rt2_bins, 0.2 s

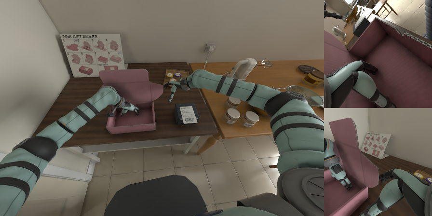R 563 -124 151, -22 61 -76, 96 27 -6, 81, tips 13 -11 103, 18 89 104, 3 89 105. L 552 96 25, 7 22 -97, -14 97 21, 81, tips 13 10 103, 17 -89 104, 4 -88 105. Base. Head -11 43. Camera 153 -16 580, 59 -14 -79, -19 -98 3

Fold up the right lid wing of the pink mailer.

0 116 130 127 128 128 128 0 128 128 128 128 128 128 128 128 128 128 128 128 128 128 128 0 128 128 128 128 128 128 128 128 128 128 128 128 128 128
